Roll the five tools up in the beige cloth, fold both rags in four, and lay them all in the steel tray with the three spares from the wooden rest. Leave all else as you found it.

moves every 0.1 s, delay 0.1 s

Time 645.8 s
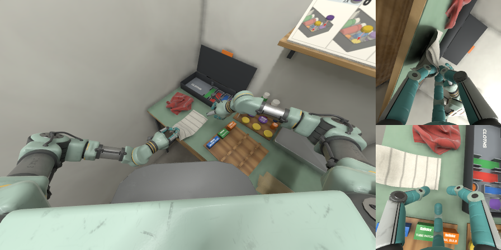C556 R537647370463582543587515547040t500472646i524514647m476514647e612589299 L485651344564530570446452569000t500505648i509493649m494497648e390593293 E497556

L501457494491502509500e493450523
L502456493491502508500e496447524
L501457490491502508500
L501459488491502508500
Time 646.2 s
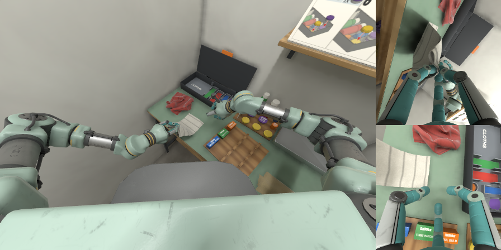C556 R537647370463582544587515547040t500472646i524514647m476514647e612589299 L486639342563541566451454575000t500505648i508493649m494497648e389581298 E497556

L501461483492502508500
L501463477493501507500
L501469472493501506500
L501474470494500505500
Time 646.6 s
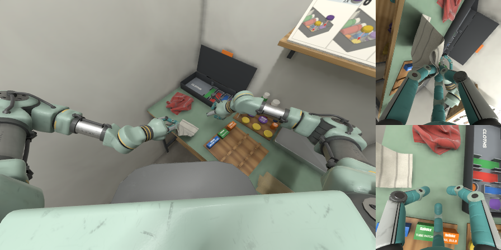C556 R537647370463582543587515547040t500472646i524514647m476514647e612589299 L486625335559553560457458580000t500505648i508493649m494497648e389562304 E497556

L502484471496500504500e506483508
L502492474e505496505
L503497478
L503500482
